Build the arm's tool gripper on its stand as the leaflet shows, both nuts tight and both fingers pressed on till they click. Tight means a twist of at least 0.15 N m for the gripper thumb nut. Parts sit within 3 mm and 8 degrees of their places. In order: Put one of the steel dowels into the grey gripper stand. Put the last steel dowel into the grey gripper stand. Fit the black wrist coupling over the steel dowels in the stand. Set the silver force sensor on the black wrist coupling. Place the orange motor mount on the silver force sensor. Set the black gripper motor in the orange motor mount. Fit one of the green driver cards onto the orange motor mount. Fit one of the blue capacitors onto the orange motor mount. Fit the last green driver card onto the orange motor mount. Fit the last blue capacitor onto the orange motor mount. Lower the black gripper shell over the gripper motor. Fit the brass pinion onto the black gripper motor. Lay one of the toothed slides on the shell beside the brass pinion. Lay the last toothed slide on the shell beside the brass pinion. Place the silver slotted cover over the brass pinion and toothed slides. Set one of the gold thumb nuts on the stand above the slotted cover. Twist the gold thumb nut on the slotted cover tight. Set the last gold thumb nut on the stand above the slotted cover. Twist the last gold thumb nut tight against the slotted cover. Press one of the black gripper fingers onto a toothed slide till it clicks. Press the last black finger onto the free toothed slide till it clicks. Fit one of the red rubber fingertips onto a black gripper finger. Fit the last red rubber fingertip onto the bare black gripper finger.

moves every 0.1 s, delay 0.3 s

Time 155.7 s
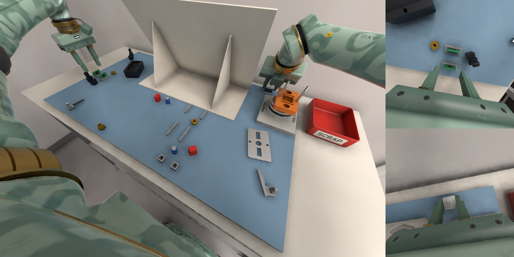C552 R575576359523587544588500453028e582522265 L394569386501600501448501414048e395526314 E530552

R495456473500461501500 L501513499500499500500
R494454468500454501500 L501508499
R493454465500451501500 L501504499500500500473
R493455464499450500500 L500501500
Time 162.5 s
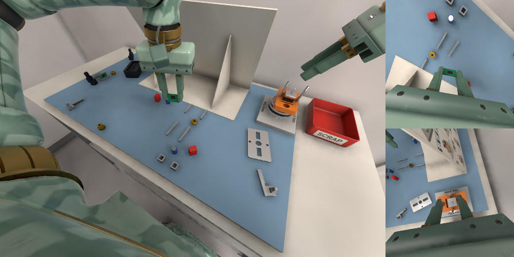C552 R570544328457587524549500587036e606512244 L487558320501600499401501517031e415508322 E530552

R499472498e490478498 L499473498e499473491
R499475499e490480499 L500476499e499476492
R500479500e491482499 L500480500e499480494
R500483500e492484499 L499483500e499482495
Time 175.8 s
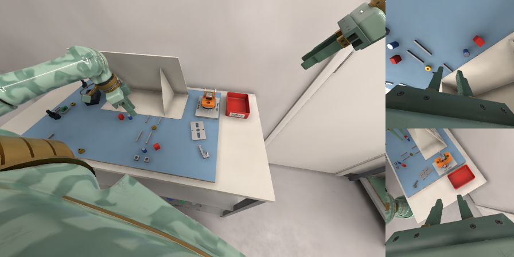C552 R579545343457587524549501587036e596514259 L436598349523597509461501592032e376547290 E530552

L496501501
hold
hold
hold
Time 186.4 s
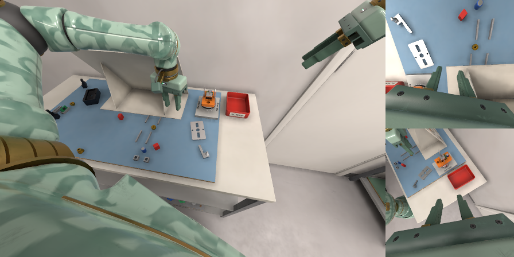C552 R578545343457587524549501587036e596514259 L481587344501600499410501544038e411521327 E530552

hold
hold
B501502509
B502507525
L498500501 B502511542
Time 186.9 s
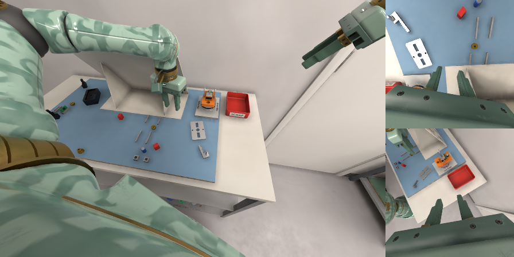C552 R578545343457587524549501587036e596514259 L481588345501600500410501543038e411521327 E530552

B503515555
B504517564
B504518567
B503518565
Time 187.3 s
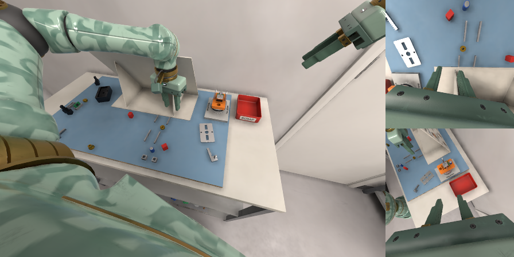C552 R578545343456587524549501587036e597514256 L481588345500600500410501543038e414521328 E530552

B503516558
B503512545
B502507529
hold
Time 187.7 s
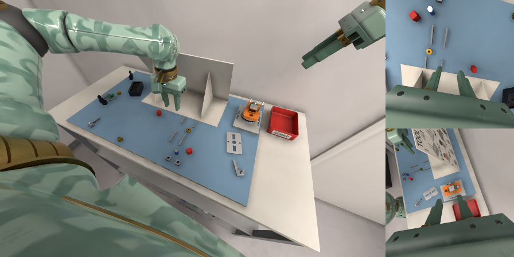C552 R578545343457587523549501587036e597514256 L481588345501600500410501543038e414521328 E530552

hold
hold
hold
hold
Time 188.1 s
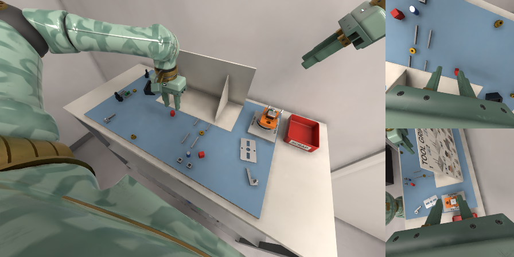C552 R578545343457587523549501587036e595514259 L481588345501600500410501543038e411521327 E530552

hold
hold
R499501493499501499500 L494501504501496500500
R497502484498503497500 L486503510501491499500
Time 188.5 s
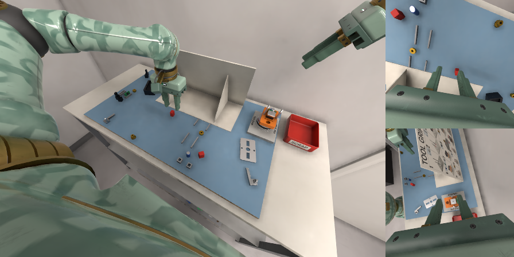C552 R578545343457587524549501587036e596514259 L481588345501600500410501543038e411521327 E530552

R494504469497505494500 L474505519502484499500
R491505455495507492500 L463507526504477499500
R489507444493508490500 L454509533505471499500
R488508438492509489500 L448511537506468500500
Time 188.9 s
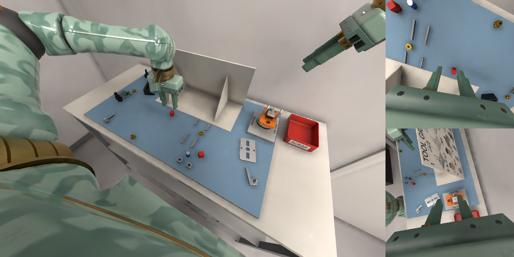C552 R578546338460589523552501586036e599513256 L477589348501600501406501535038e409522326 E530552

R488509435491510489500 L446511539506467501500
R488510434490510490500 L446511539506467501500
R488515434489510490500 L446511539506466502500
R488522436489510490500 L445511539506466503500
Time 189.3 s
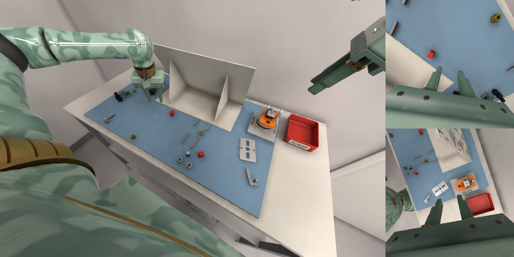C552 R573549316476595520562499579036e612510240 L458593362501600508400501494038e398528320 E530552

R488531440489510491500 L445511538505467503500
R490537446490509492500 L445510538505467504500
R493531461492506494500 L449509535505469504500
R496521475494503497500 L455508531504473504500
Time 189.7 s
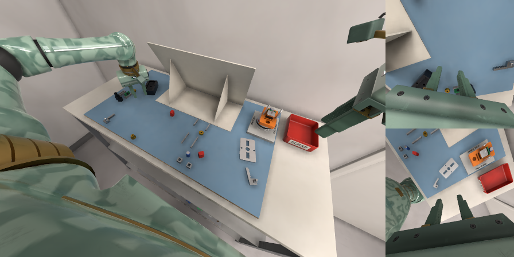C552 R568556289493599509573499569036e618507228 L435598379493599513415501448038e394532316 E530552

R498510488 L468506523503480503500
R499503496499501500500 L480503514502488503500
L491500507502494502500
hold
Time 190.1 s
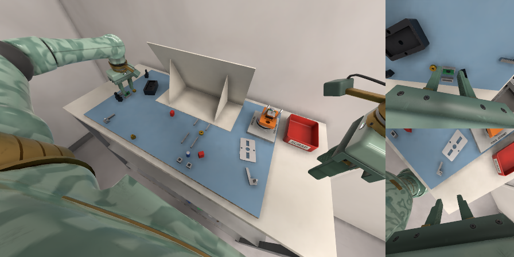C552 R566567275500600501578500563036e620509225 L415602392483598512443500418038e397533319 E530552

hold
hold
L500505500
L500511500
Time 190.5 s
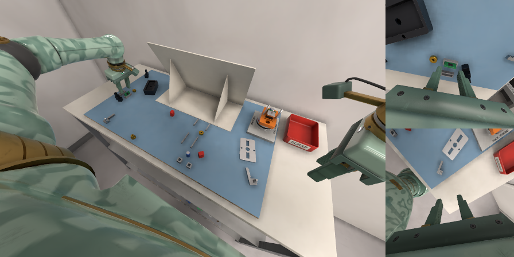C552 R566568274500600500578500563036e620510225 L411603395480597512450501413038e400533321 E530552

L500515500
L500514500
L500509500
L500504499
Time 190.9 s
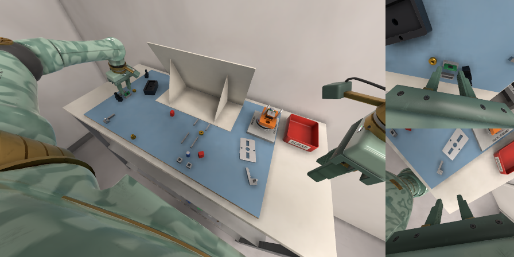C552 R566568274500600500578500563036e620510226 L411606395480597513450501413038e400534322 E530552

hold
hold
hold
L500500500500500500483
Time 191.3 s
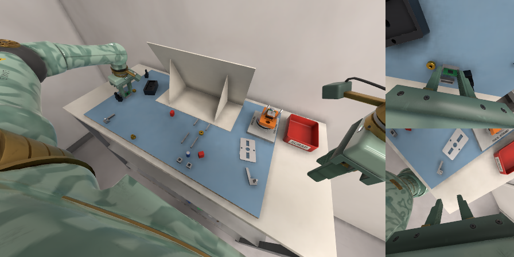C552 R566568274500600500578500563036e620510225 L412609395480597513450501413038e401535322 E530552

hold
hold
hold
hold
hold
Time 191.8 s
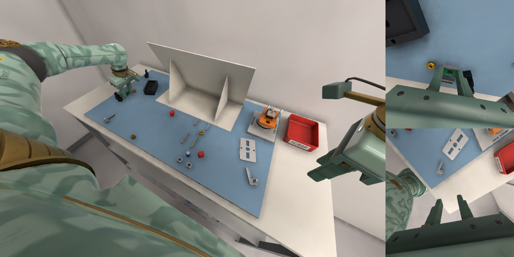C552 R566568274500600500578500563036e620510225 L412610395480597513450501413031e401535322 E530552

hold
hold
L499499500
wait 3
L500492499
L502483497
L508472491500502500500
L516468483499506500500
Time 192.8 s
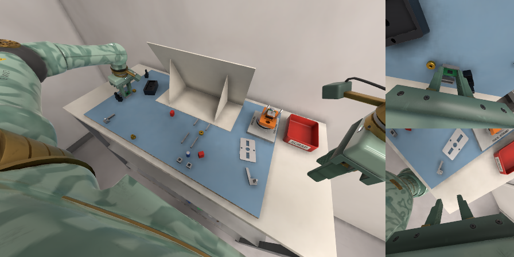C552 R566568274500600500578500563036e620510225 L411610395480597513450501413031e401535322 E530552

L526475473499510500500
L536486466499513500500
L544493461500515500500
L547496460499515500500
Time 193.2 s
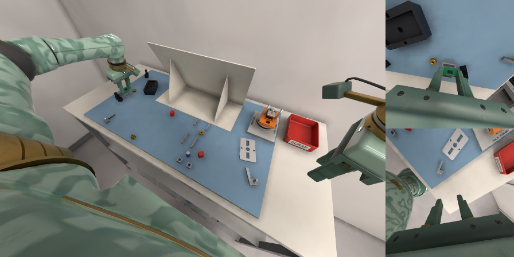C552 R566568274500600500578500563036e620510225 L415600392480597514447501416031e397533319 E530552

L550497461499516500500
L551498463499516499500e506493506
L552498465499516499500
L553497466499516500500
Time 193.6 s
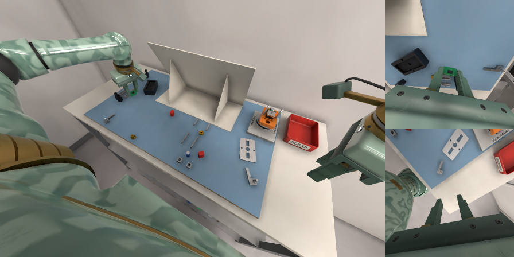C552 R566568274500600500578500563036e620510226 L431595377483597518431501428031e392533314 E530552

L555498468499517500500
L556497470499517500500e529486521
L557497472499516499500e536484523
L558497474499516499500
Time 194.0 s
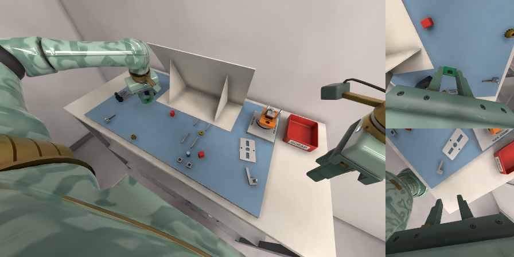C552 R566568275500600500578500563036e620510226 L453595362487597521416501446031e396531318 E530552

L559498476499517499500
L560497478499517500500
L562497479500516499500
L563497481500516499500
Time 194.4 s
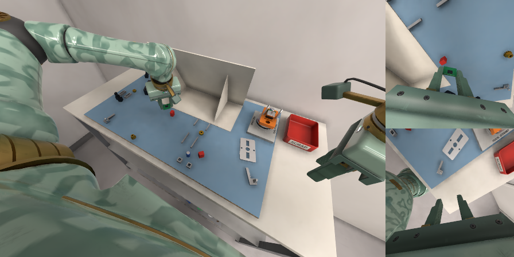C552 R566568274500600500578500563036e620510226 L476593351492597523406500467031e410524327 E530552

L565497484500517499500
L565497486499517499500
L567497487500517499500
L568497488500517499500
